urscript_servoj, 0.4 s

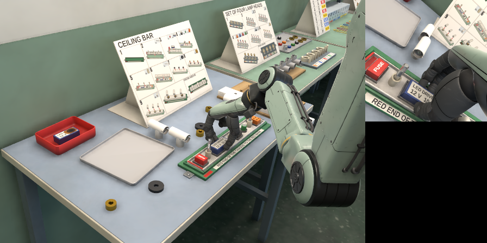R joints 52 1 101 28 -78 -49, 439 -291 41, -1 0 -100, 100 -5 -1, 27, tips 20 33 148, 31 79 150, 8 79 149, -13 52 67. Torso joints 729. Base. Camera 57 527 624, 47 -73 -50, -82 -57 7
servoj([0.9102, 0.0161, 1.7632, 0.4825, -1.3537, -0.8588])
rq_move(195)
set_thumb([0.020, 0.033, 0.148])
set_index([0.031, 0.079, 0.150])
set_middle([0.008, 0.079, 0.149])
set_ring([-0.013, 0.052, 0.067])
set_torso([0.729])
set_base([0.000, 0.000, 0.0000])

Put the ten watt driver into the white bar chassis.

servoj([0.9102, 0.0159, 1.7637, 0.4823, -1.3528, -0.8589])
rq_move(200)
set_thumb([0.020, 0.032, 0.148])
set_index([0.031, 0.080, 0.150])
set_middle([0.008, 0.080, 0.149])
set_base([0.000, 0.000, 0.0003])
